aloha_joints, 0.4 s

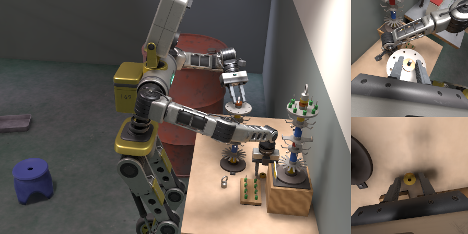R joints 77 9 -108 55 -89 66 -43, 529 -72 20, 0 -1 -100, 100 1 0, 46. L joints 68 36 -51 125 -103 75 14, 396 1 340, 29 -67 -68, -92 -39 0, 30. Torso joints 426. Base. Camera 339 -1601 1205, -11 85 -52, 99 14 1
[1.183, 0.627, -0.893, 2.189, -1.799, 1.312, 0.250, 0.28, 1.342, 0.161, -1.893, 0.957, -1.558, 1.155, -0.747, 0.42, 0.426, 0.000, 0.000, 0.000]

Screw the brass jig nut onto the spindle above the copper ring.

[1.183, 0.626, -0.894, 2.187, -1.799, 1.313, 0.250, 0.00, 1.334, 0.158, -1.891, 0.947, -1.556, 1.150, -0.756, 0.00, 0.426, 0.000, 0.000, 0.000]
